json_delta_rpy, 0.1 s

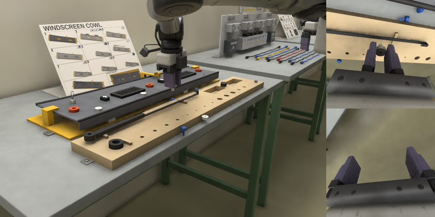R 431 -241 153, 0 0 -100, 0 -100 0, 94. L 318 479 81, 4 -8 -100, 49 -86 9, 20. Base. Camera -566 878 344, 87 -36 -34, -38 -93 2

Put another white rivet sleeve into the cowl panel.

{"left": {"position": {"x": 19.0, "y": -10.8, "z": 0.5}, "rotation": {"roll": -0.6, "pitch": -0.3, "yaw": 0.0}, "grip": 0.00}}
